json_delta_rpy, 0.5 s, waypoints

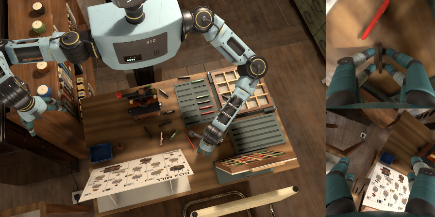R 286 -394 353, 0 0 -100, -50 87 0, 112, tips 19 -66 131, 19 66 131, -19 66 131, -19 -66 131. L 458 197 13, 0 0 -100, -78 62 0, 18, tips 18 17 131, 19 -17 132, -19 -17 131, -19 17 131. Base. Camera 686 -37 1232, -35 6 -93, 23 97 -2

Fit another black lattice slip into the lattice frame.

{"right": {"position": {"x": -0.2, "y": 0.1, "z": 0.1}, "ring": {"ring_x": 0.0, "ring_y": 0.1, "ring_z": 0.0}}, "left": {"position": {"x": 0.1, "y": -0.1, "z": -0.8}, "rotation": {"roll": 0.0, "pitch": -0.1, "yaw": 0.0}, "grip": 0.06, "thumb": {"thumb_x": 0.0, "thumb_y": -5.0, "thumb_z": 0.0}, "index": {"index_x": 0.0, "index_y": 6.8, "index_z": -1.0}, "middle": {"middle_x": 0.0, "middle_y": 6.8, "middle_z": -1.0}, "ring": {"ring_x": 0.0, "ring_y": -5.0, "ring_z": 0.0}}, "base": {"forward": -0.1, "left": 0.1, "turn_left": 0.0}}
